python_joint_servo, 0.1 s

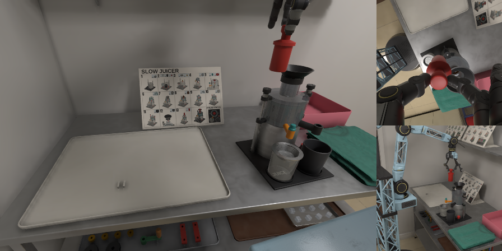R joints 1 3 -9 108 1 70 19, 566 -90 479, 0 1 -100, 87 -50 -1, 27, tips 0 -27 175, 30 105 172, 0 23 178, -30 95 176. Torso joints 581. Camera 83 333 500, 83 -24 -51, -28 -96 1
arm.servo_j([0.023, 0.052, -0.164, 1.881, 0.018, 1.215, 0.326])
arm.gripper.move(0.027)
arm.move_thumb(0.000, -0.027, 0.175)
arm.move_index(0.030, 0.105, 0.172)
arm.move_middle(0.000, 0.023, 0.178)
arm.move_ring(-0.030, 0.095, 0.176)
torso.move(0.581)

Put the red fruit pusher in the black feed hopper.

arm.servo_j([0.076, 0.097, -0.202, 1.793, 0.023, 1.260, 0.237])
arm.gripper.move(0.012)
arm.move_thumb(0.000, -0.014, 0.171)
arm.move_index(0.030, 0.108, 0.170)
arm.move_middle(0.000, 0.004, 0.171)
